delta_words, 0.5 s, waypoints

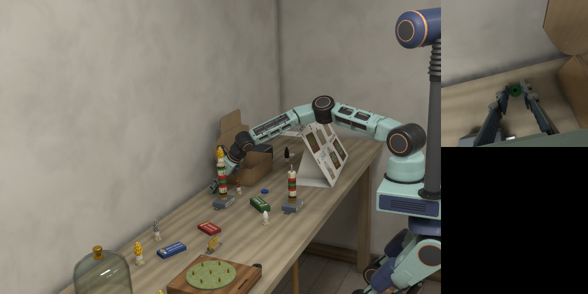R -90 865 2068, -52 81 28, 48 0 88, 31. Base. Camera 891, -2 31 95, 100 7 0

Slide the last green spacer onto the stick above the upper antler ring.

R right 5 up 19 near 2 close 12
